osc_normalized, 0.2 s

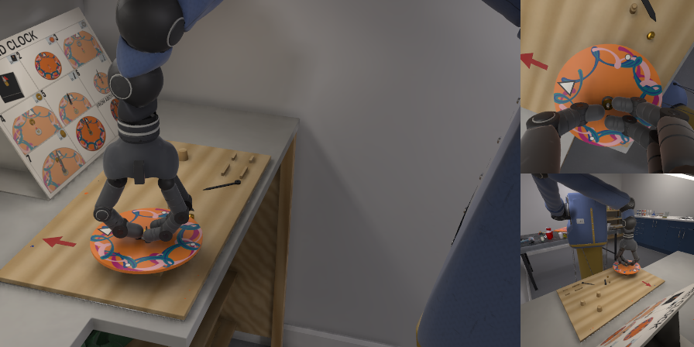R 597 245 66, -1 1 -100, -67 -74 0, 4, tips 0 -15 159, 15 16 161, -15 7 158. Base. Camera -61 734 631, 57 -66 -49, -75 -67 3

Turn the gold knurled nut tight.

[0.016, 0.012, -0.001, 0.002, 0.002, -0.515, 1.00, 0.000, 0.000, 0.000, 0.000, 0.000, 0.000, 0.000, 0.000, 0.000, 0.000, 0.000, 0.000]
